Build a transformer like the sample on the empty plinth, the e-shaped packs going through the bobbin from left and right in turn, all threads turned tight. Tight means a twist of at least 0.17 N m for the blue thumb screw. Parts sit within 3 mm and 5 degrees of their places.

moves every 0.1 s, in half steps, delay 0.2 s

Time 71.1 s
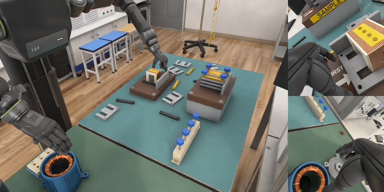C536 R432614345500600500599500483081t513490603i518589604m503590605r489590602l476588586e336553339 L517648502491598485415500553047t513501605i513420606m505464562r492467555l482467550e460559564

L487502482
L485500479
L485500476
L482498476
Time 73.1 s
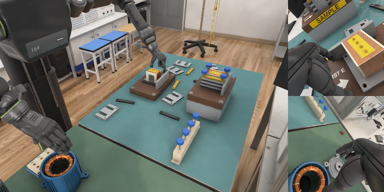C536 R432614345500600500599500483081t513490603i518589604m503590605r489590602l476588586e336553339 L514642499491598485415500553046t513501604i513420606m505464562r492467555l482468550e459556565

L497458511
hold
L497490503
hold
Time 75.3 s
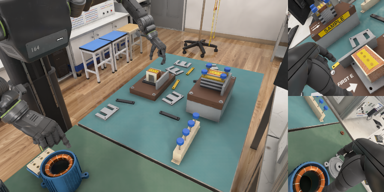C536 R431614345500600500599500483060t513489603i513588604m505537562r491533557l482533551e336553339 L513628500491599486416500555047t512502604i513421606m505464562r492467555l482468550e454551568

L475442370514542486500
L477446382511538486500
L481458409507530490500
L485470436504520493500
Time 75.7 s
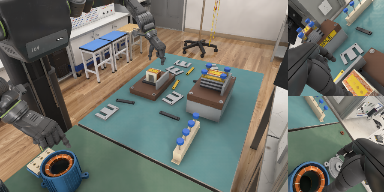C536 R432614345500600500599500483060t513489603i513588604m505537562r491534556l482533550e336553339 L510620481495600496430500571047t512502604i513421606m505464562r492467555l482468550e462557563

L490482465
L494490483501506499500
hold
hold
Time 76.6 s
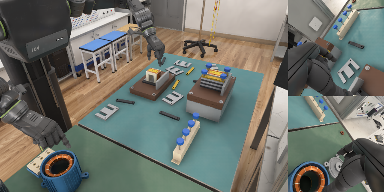C536 R431614345500600500599500483060t513489603i513588604m505537562r492534556l482533550e336553339 L508614468500600500441500581047t512502604i513421606m505464562r492467555l482468550e469562557

B494526501
B492534501
B491541500
B490547500
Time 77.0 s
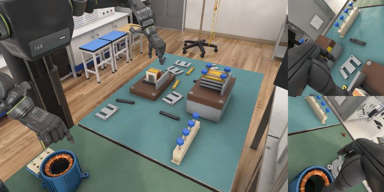C536 R434614351500600500599500483060t513489603i513588604m505537562r492534556l482533550e338553345 L510614474500600501441499581047t512502604i513421606m505464562r492467555l482468550e471561563

B488553501
L500500503 B487558501
B486562501
B486566501
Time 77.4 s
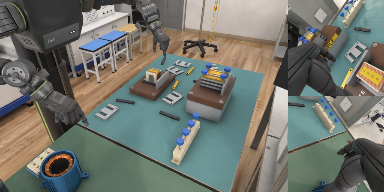C536 R440614369500600500599500483060t513489603i513588604m505537562r492534556l482533550e345553364 L516614493500600501441499580047t512502604i513421606m505464562r492467555l482468550e477562582

B485569501
B484571500
B484572500
B484572501
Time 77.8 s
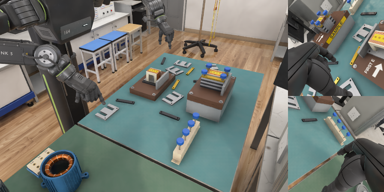C536 R450614396500600500599500484060t513489603i513588604m505537562r492534556l482533550e354553390 L525614519500600500440500580047t512502604i513421606m505464562r492467555l482468550e486562608

B484572501
B484570501
B485568501
B486564501
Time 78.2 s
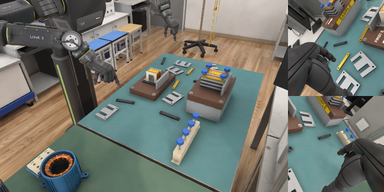C536 R460614425500600500599500484060t513489603i513588604m505537562r492534556l482533550e364553419 L535614549500600500440500580047t512502604i513421606m505464562r492467555l482468550e496562637

B487560500
B488555500
B489550501
B490544501
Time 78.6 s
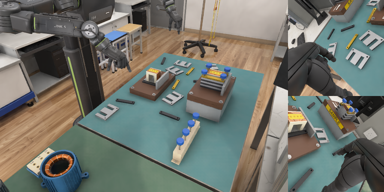C536 R469614452500600500599500484060t513489603i513588604m505537562r492534556l482533550e374553445 L545614575500600500440500580047t512502604i513421606m505464562r492467555l482468550e505562664

B491538501
B493530500
B495523500
B497515500
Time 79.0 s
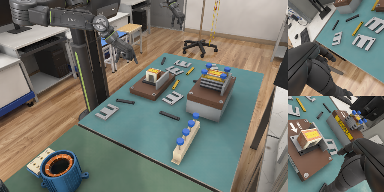C536 R476614470500600500599500484060t513489603i513588604m505537562r492534556l482533550e380553463 L551615594500600500440500580047t512502604i513421606m505464562r492467555l482468550e511562682

hold
hold
hold
hold
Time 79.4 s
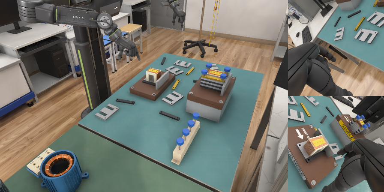C536 R478614477500600500599500484060t513489603i513588604m505537562r491534556l482533550e382553470 L553615601500600500440500580047t512502604i513421606m505464562r492467555l482468550e513562689

hold
hold
R506504514t500504501i500495501
R514510528t500508501i500490497
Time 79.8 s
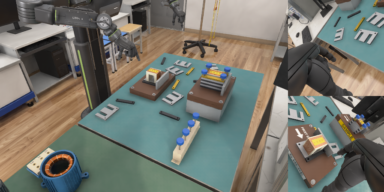C536 R478614476500600500599500484060t513489603i513588604m505537562r492534556l482533550e382553469 L553614600500600500440500580047t512502604i513421606m505464562r492467555l482468550e513562689

R529522558500502500500t500511496i500488491
R548534588500504500500t500513490i500491488
R563544618t500512487i500491489
R574552638500506500500t500510490i501490494e658504484
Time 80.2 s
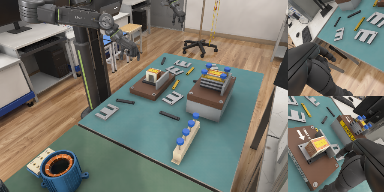C536 R480615480500600500599500484046t513498604i513575603m505537562r492534556l482533550e385552468 L553614600500600500440500580047t512502604i513421606m505464562r492467555l482468550e513562689

R580556649t501511495i501490498e681518498
R581558653500506497500t501510498i501494499e691532517 Le501500499
R581560656500506497500t500505499i500496500e689550535
R581558656501506496500e685558556
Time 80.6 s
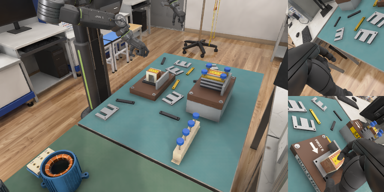C536 R491623499499600499598501481025t513512591i514564592m505537562r492534556l482533550e408552465 L553614600500600500440500580047t512502604i513421606m505464562r492467555l482468550e513562689

R581558656500506497500e675568575
R582558655501506499500e663566592
R582560655501506499500t500501500e651570610
R581560653501506499500e635568622
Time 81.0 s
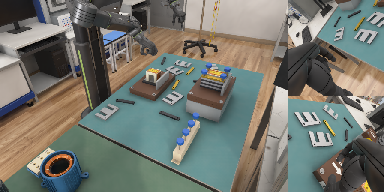C536 R504633523499600499598500478018t513518590i514560592m505537562r491534556l482533550e438560472 L553614600500600500440500580047t512502604i513421606m505464562r492467555l482468550e513561689

R580558652500506497500t501502500e618568634
R578556648500506497500t501500500i500497499r500500499l500500499e600568641
R568552632t500501500i500499500e577560632
R556550608500504497500e554552615
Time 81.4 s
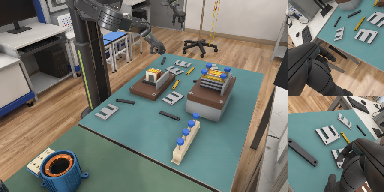C536 R518643547499600500597501475017t514519590i514560592m505537562r491534556l482533550e461571490 L553614600500600500440500580047t512502604i513421606m505464562r492467555l482468550e513561689

R538544572i500501500
R521538541l500500501
R508526517r500500501
hold
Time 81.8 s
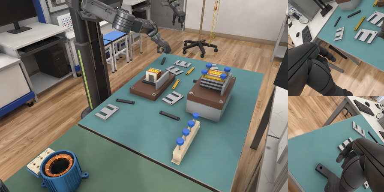C536 R528651566500600500596500473015t514520590i514559592m505537562r492534555l482533550e471580509 L553614601500600500440500580047t512502604i513421606m505464562r492467555l482468550e513561689

hold
hold
hold
R499498499
